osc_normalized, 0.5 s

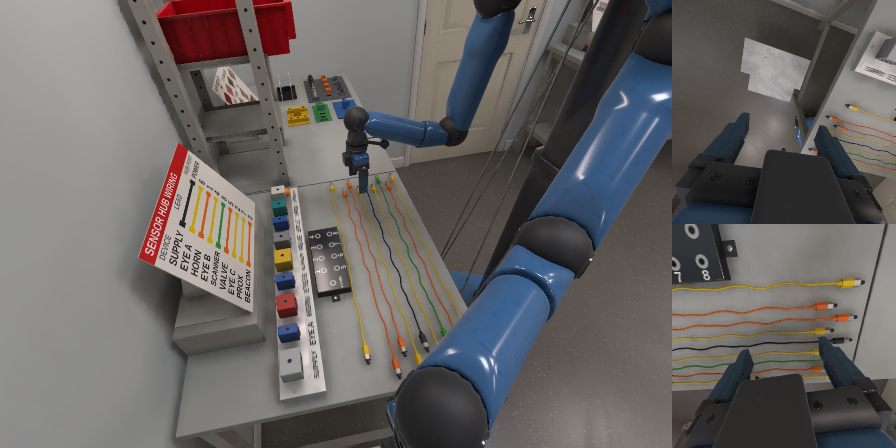R 435 -259 131, 0 0 -100, 0 -100 0, 94. L 623 519 271, 0 0 -100, 0 -100 0, 94. Base. Camera 711 576 814, -15 -69 -71, -96 28 -7

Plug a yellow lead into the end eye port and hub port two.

[0.000, 0.000, 0.000, 0.000, 0.000, 0.000, -1.00, 0.000, 0.000, 0.000, 0.000, 0.000, 0.000, -1.00, 0.252, 0.077, -0.193]
